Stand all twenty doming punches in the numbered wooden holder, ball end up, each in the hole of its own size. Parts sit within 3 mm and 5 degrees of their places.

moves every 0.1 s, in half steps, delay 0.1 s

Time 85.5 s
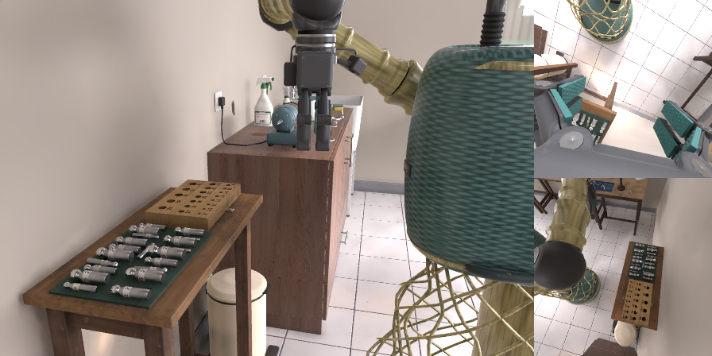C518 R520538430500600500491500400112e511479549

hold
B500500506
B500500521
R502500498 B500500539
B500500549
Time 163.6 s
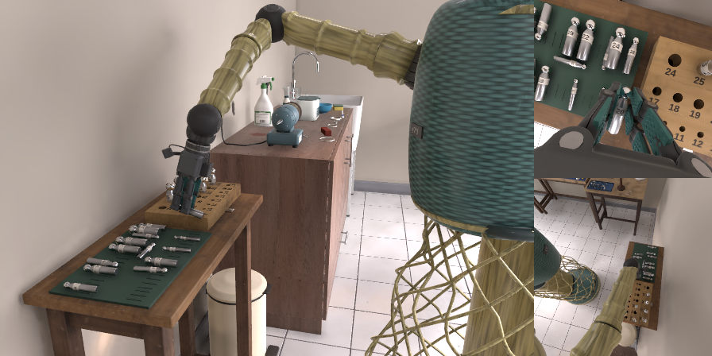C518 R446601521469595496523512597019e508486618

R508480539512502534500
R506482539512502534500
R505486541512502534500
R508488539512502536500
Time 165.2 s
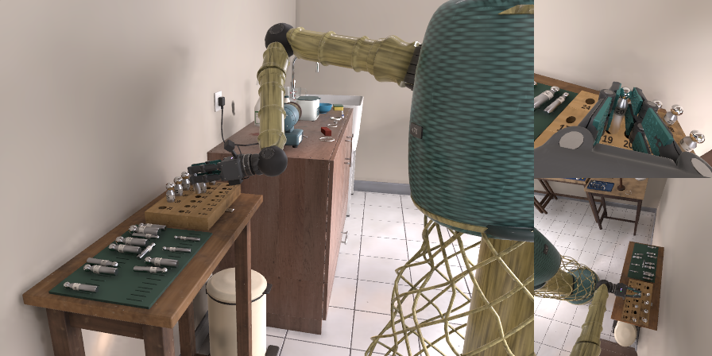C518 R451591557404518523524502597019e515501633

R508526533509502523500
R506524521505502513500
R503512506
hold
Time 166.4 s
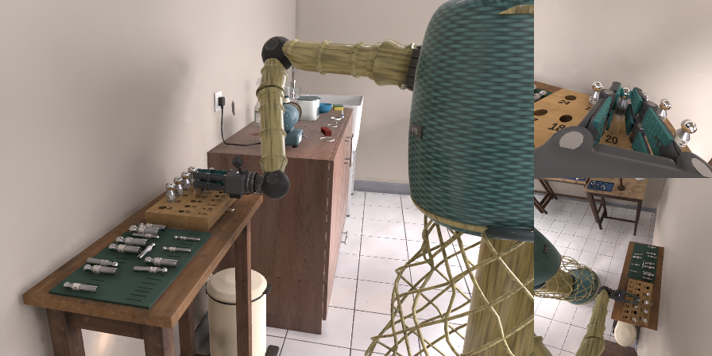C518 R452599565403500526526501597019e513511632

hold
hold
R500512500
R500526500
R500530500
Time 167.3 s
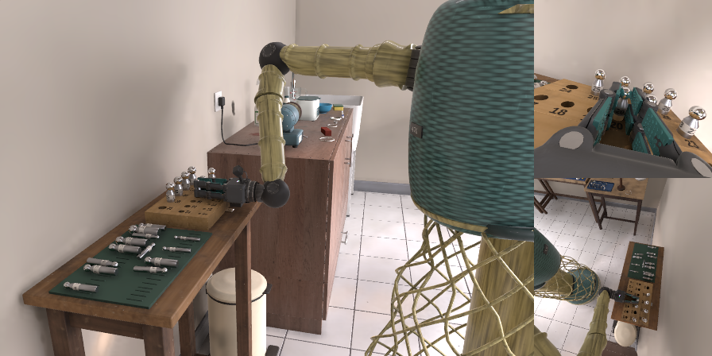C518 R452606565403499526526501597019e510515629

hold
R500498500500500502510
R500498500502500502508
hold
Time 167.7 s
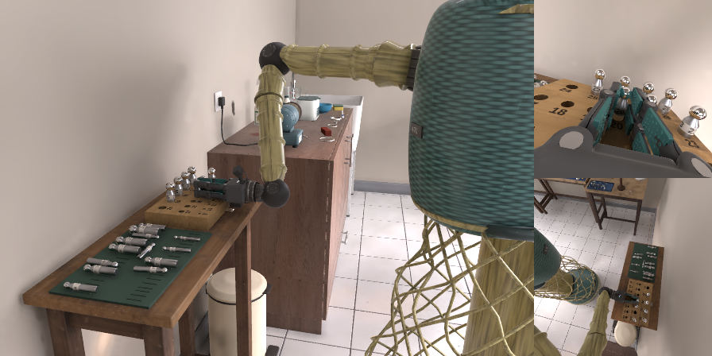C518 R452606565403499526526501597021e510515629

hold
R509494495
R527486491498500498500
R539476480497498492500
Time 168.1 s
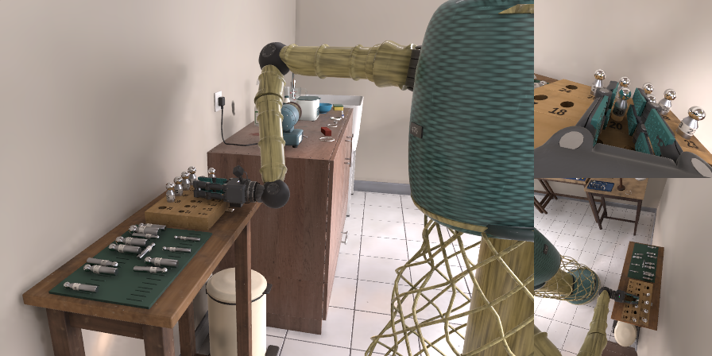C518 R453605565403499526526500597027e510515629

R542470469492496481500
R523474458489494473500
R492486451486492468500
R468498450486492466500
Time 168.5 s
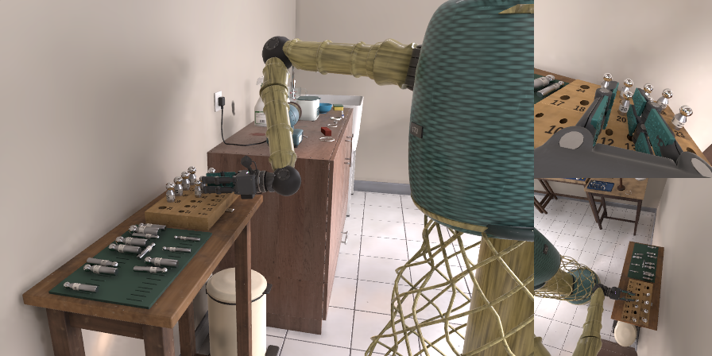C518 R460600559403512523523502597027e513509632

R459502451486492466500
R459500451484492466500
R461500453484492464500e501454490
R459500453486492464500
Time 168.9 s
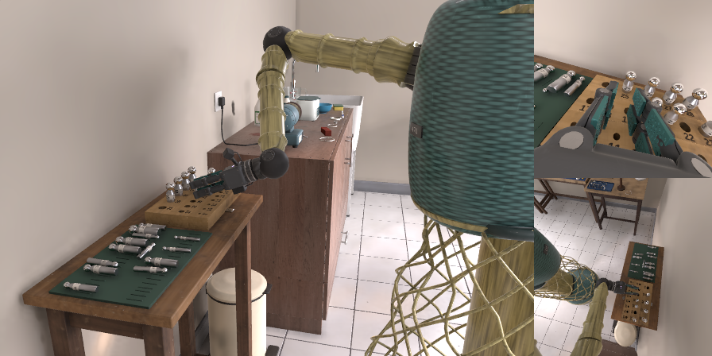C518 R452600548409538515519508598027e514502632

R459500451486492464500
R459500451486492464500
R457498451486494464500
R457500453486494464500
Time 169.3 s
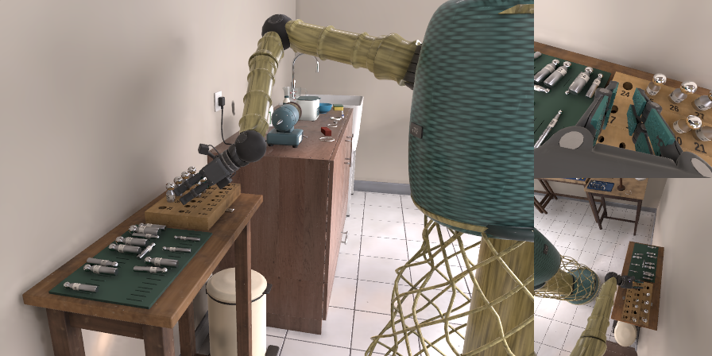C518 R443600538421562505516513598027e512493627

R459500451486494464500
R459500453486494464500
R459500453486494464500
R457500453488496464500
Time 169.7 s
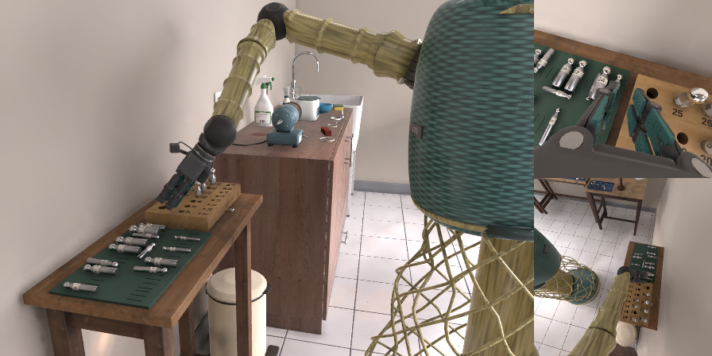C518 R434601527441580495516518597027e509484618

R457498453488496464500e472484442
R459502453488496464500e473508455
R459504455488496464500e470536464
R457506453488496462500e465562468
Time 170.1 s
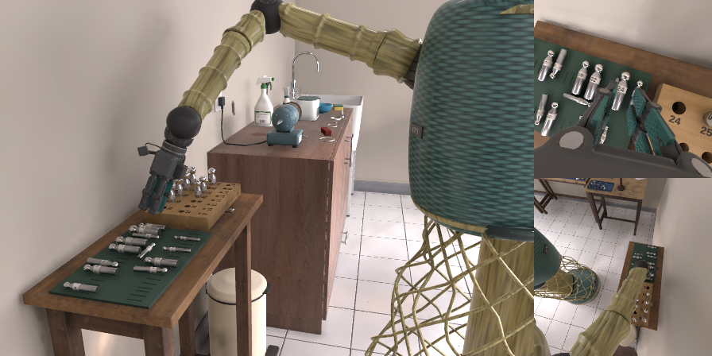C518 R425601517464592486519522596027e503481606

R457508451490496463500
R459512451491496471500
R463516455492498481500
R475516469495500489500
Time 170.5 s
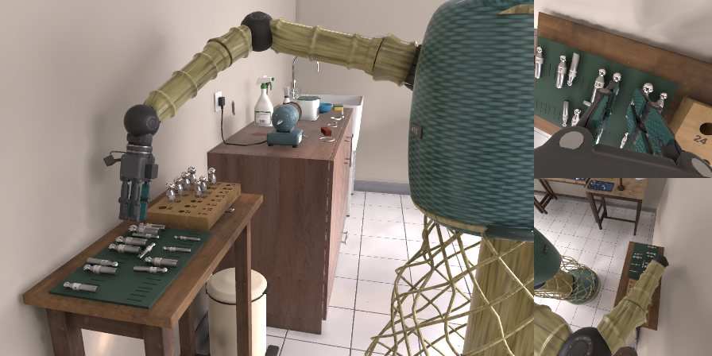C518 R416603506491597478522523595027e495495598

R490508485
hold
R500498498
hold
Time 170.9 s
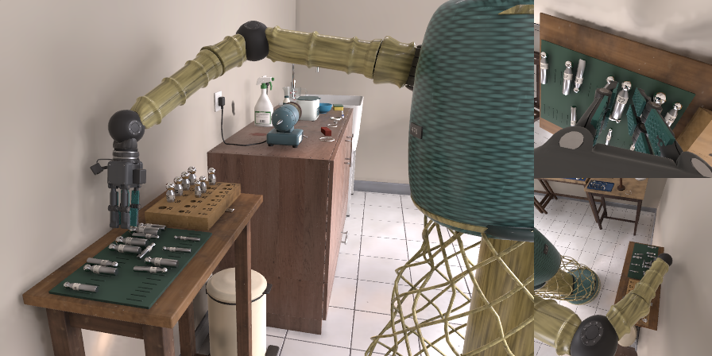C518 R412605502496597476523524594027e492500593

R500506498
R500518500
R500528498502502502500
R500534498502504502500
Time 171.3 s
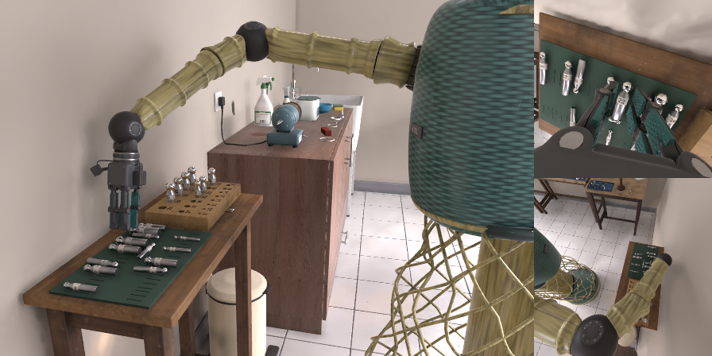C518 R412607502495597476523524594027e492501592

R500532496
R498526496
R498518496
R498512496
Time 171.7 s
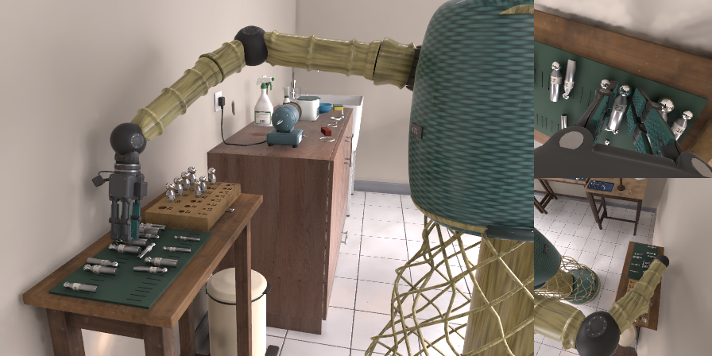C518 R412614501494597477524524594027e491504590

R500506496
hold
R500500498
R500500498
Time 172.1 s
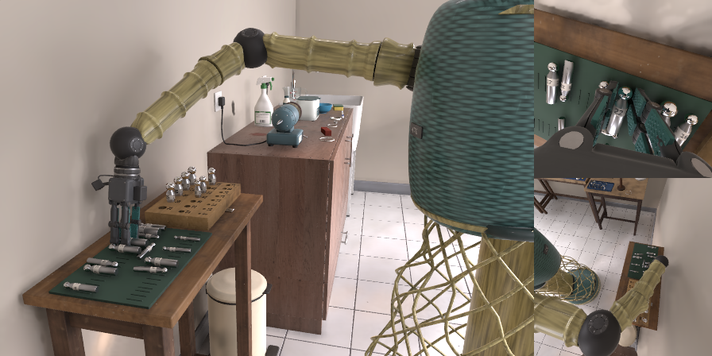C518 R412615500494597477524524594027e491505590

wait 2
R502498500500500500473
hold
R500500500
hold
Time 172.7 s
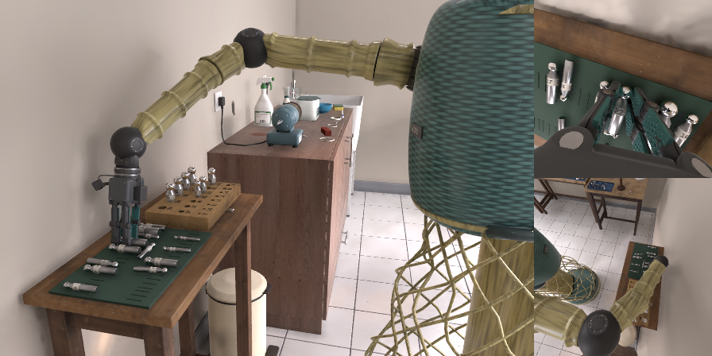C518 R412615500494597477524524594021e491505590

R500496500
R502478504
R503456508500500502500
R517434528503502512500
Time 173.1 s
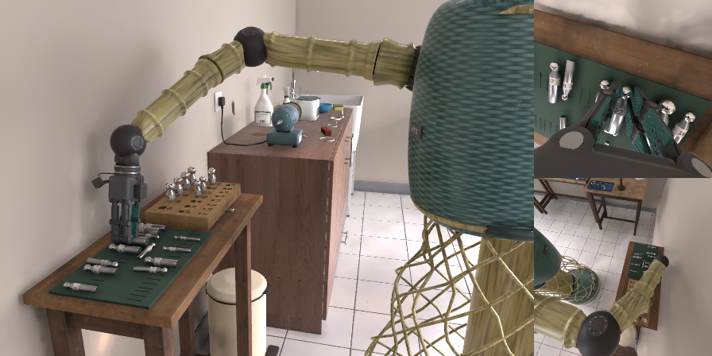C518 R412613501494597477524524594021e491504590

R533424548505502523500
R543434561509502529500
R547452568510504531500
R549468568512504534500
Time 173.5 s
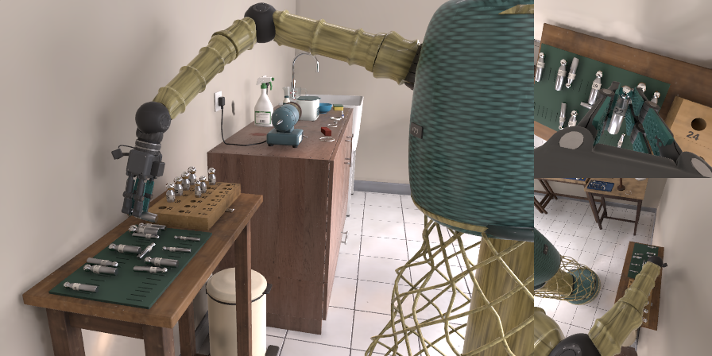C518 R419599512475595482521524595021e498487601

R550472568512504534500e548430542
R552474568514504534500e546460554
R550478568514504534500
R549482568512504534500
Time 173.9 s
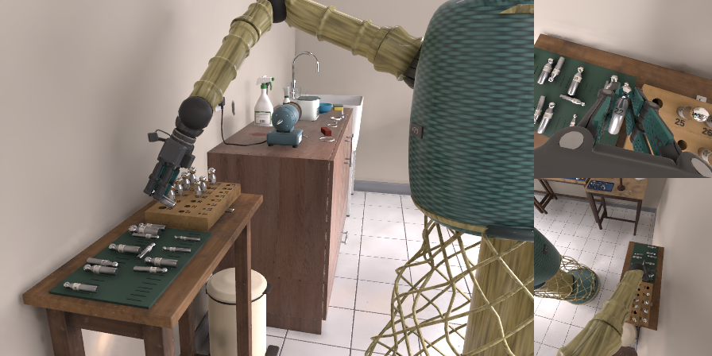C518 R430593527450586491518521596021e509472611

R549484568512504534500
R551482568514504536500
R551480568516506536500
R551482568516506536500
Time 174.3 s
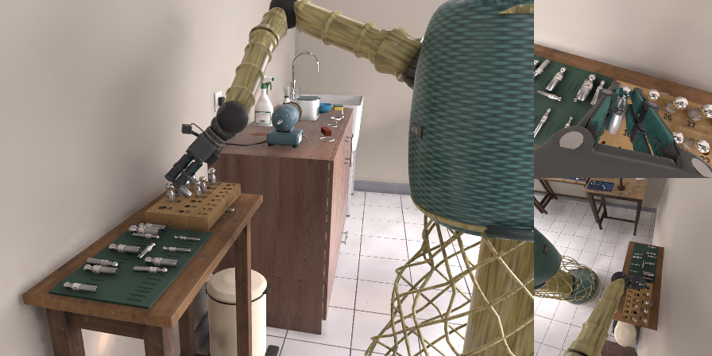C518 R440589542429570500516516597021e519476628

R550484570516506536500
R550486574516508536500
R550486572516508536500
R548488572516508536500
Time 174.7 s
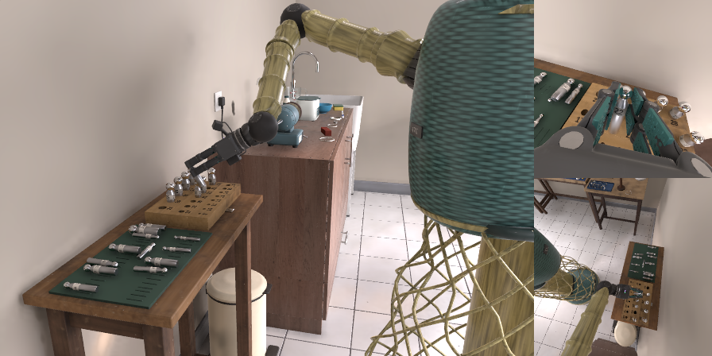C518 R451586558413548510517511598021e529484642

R548488576516508536500e539540543
R545492578516510536500
R539498579518510536500
R512522570518510534500
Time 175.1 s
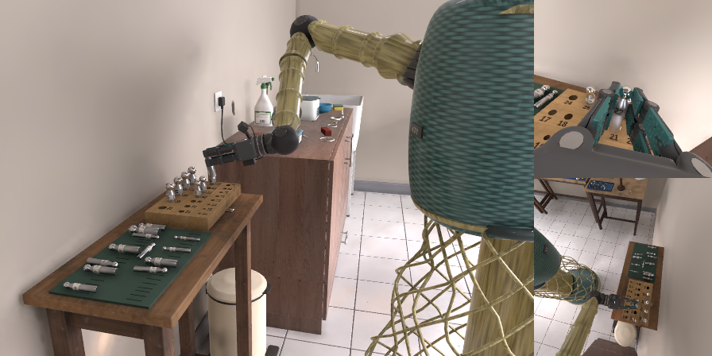C518 R461583574404522519521505598021e538493652

R483544556516510532500
R472558533513508524500
R476558513507504513500
R487536505
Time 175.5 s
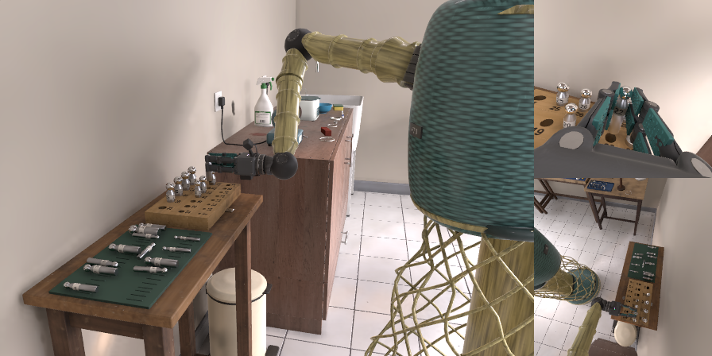C518 R458592584403500525525501597021e533504651

R498512502
hold
R500498496
hold
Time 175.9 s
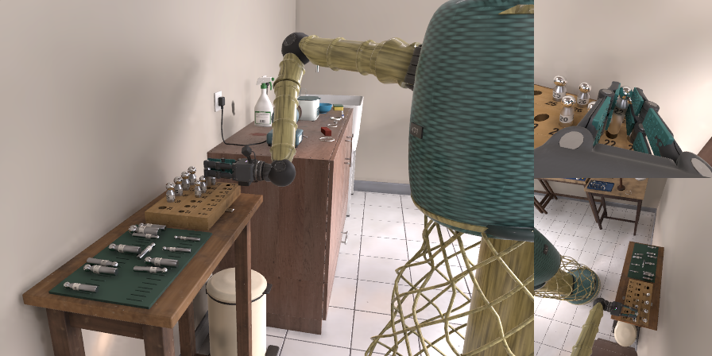C518 R458595585403499526526501597021e530507649

hold
R498498500500500498500
R498498500500500496500
R498502500
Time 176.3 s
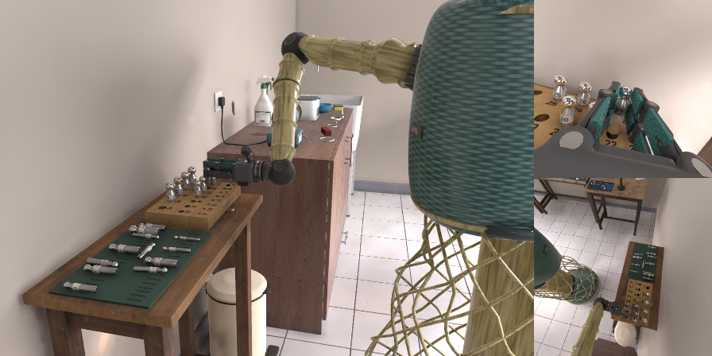C518 R457595584403500526526501597021e530507649

R500508500
R502510500
R502508500
R500506500
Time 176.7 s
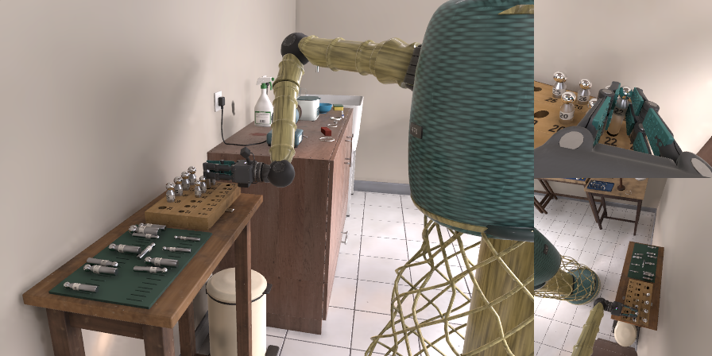C518 R457597585403501526526500597021e530508649

R500504498e493502493
R500504498e493500493
hold
hold
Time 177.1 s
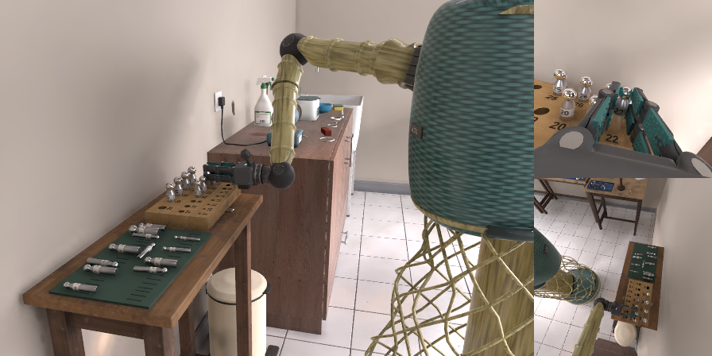C518 R457599585403501526526500597021e529508648

R500496498
hold
hold
R500512500
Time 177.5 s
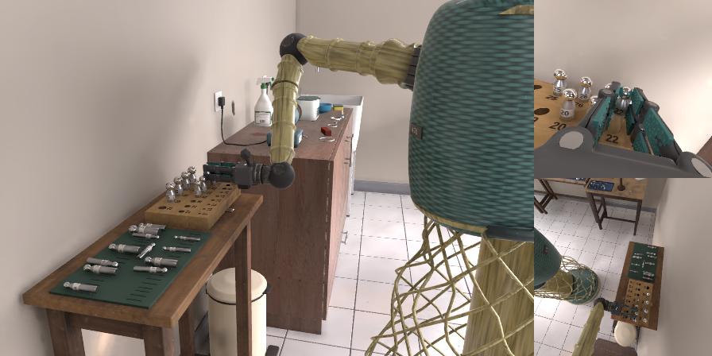C518 R457599584403501526526500597021e528508648

R500526500
R500530498
R500526498
R500514500
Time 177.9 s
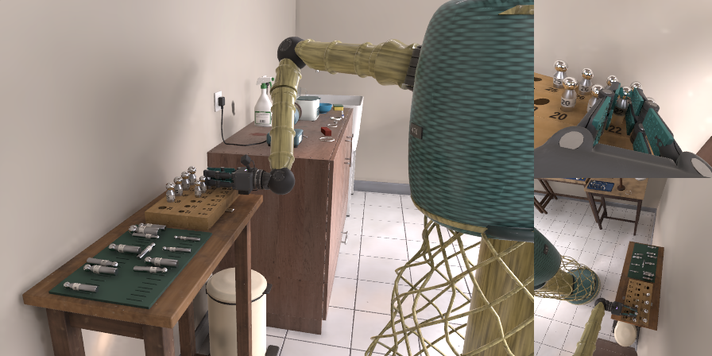C518 R457604584403501526526500597021e526511646

R500504500
hold
hold
R498500498500500498510
R498500498500500500507
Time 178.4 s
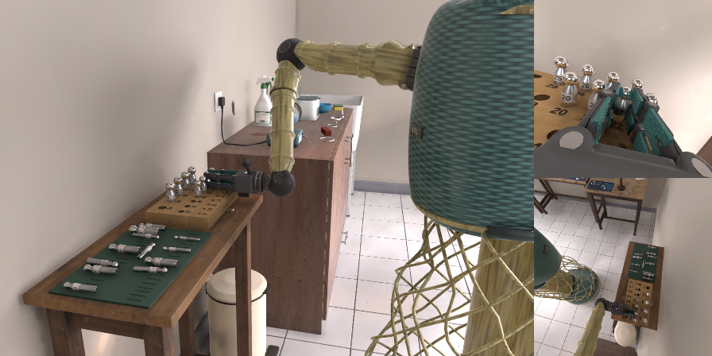C518 R457605585403501526526500597021e526512646

hold
R502500500
R510492499
R527484493
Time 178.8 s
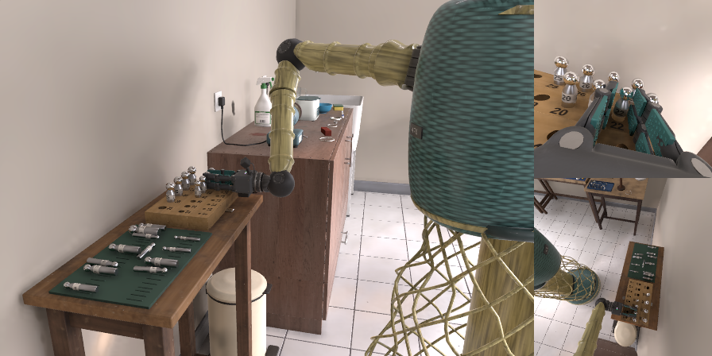C518 R457605584403501526526500597028e526512646

R546468485499500494500
R563448481496500485500e541464529
R550444468494500479500e534452522
R516456446493500471500
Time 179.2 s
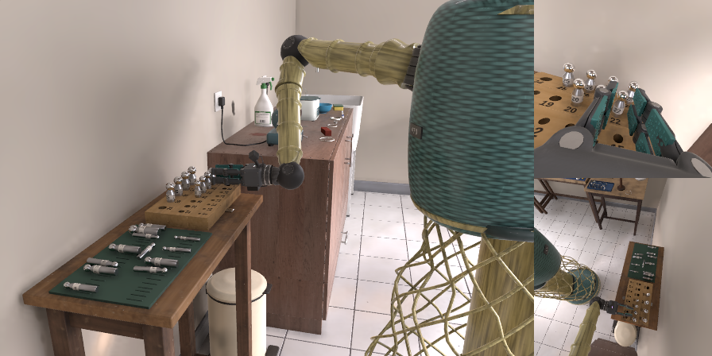C518 R466599582404507526526501597028e531508650

R482476427492500465500
R462490425490502465500
R456498426490500465500
R454502426490500465500
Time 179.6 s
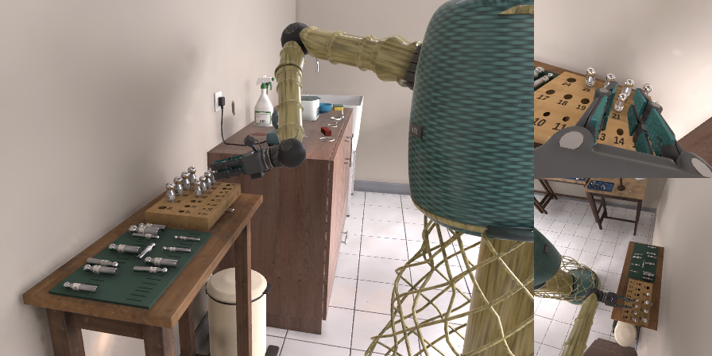C518 R465593568408530525526500597028e528498646

R450504426490500463500
R448506426490498463500
R450506428490498465500
R450506430490498465500
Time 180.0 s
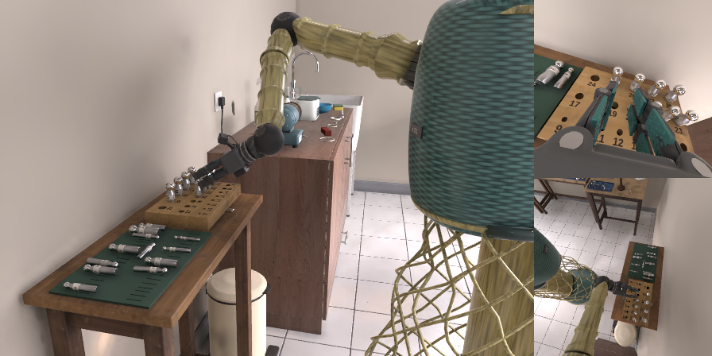C518 R454594553420556522526499597028e519490635

R450506430490498465500
R450508430490500463500
R448508430490500463500
R448508430490500465500
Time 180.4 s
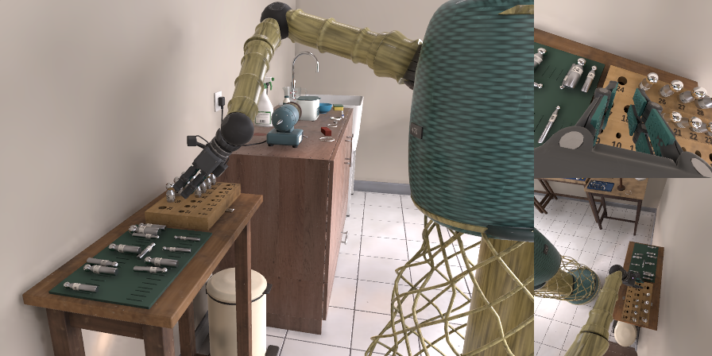C518 R443596537438576517525499597028e511484621

R450508430490500465500
R450508430488498464500
R449510432488498466500
R449512432490500467500
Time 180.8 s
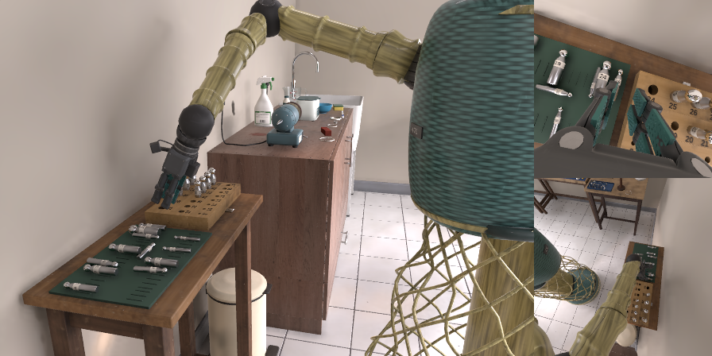C518 R432598522461591511524499597028e502483606

R448512432490500465500
R450512430490500465500
R448514430490500467500
R446516427492500469500
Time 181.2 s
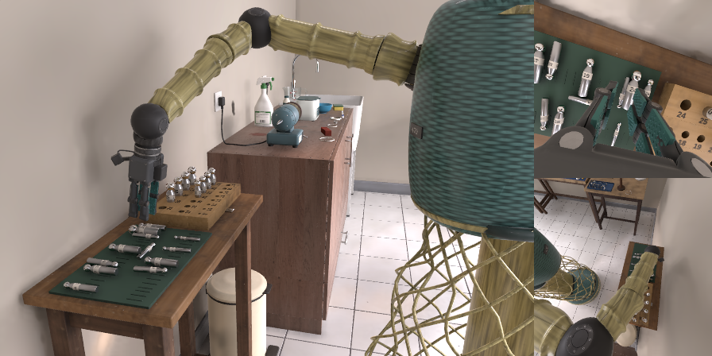C518 R421601507487599504524499597028e493492591

R450520432493498477500
R460524445495498487500
R476518467498500496500
R492506485
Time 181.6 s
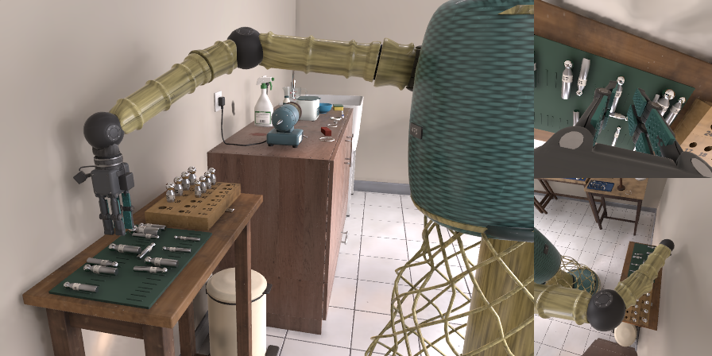C518 R411605492506600499523500597028e486506573

hold
hold
hold
R500500500
